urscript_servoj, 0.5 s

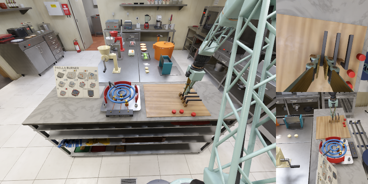R joints 20 39 105 2 36 69, 750 -249 102, 1 2 -100, -100 0 -1, 11. Torso joints 169. Camera 64 208 726, 74 -2 -67, -3 -100 0
servoj([0.3411, 0.6831, 1.8244, 0.0338, 0.6293, 1.1996])
rq_move(239)
set_torso([0.169])

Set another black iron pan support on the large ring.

servoj([0.2925, 0.5773, 1.8178, 0.0232, 0.7448, 1.2121])
rq_move(255)
